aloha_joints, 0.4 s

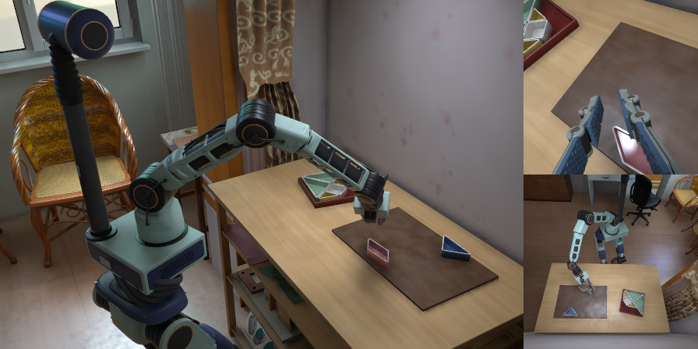R joints 66 50 18 84 -143 -45 -105, 536 -391 103, 60 26 -76, 40 -91 0, 26. Torso joints 338. Base. Camera -702 -1068 1009, 65 60 -47, 66 -75 -5
[1.151, 0.876, 0.323, 1.458, -2.488, -0.794, -1.833, 0.19, 0.338, 0.000, 0.000, 0.000]

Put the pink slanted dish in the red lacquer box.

[1.198, 0.987, 0.199, 1.210, -2.516, -1.059, -1.919, 0.19, 0.339, 0.000, 0.000, 0.000]
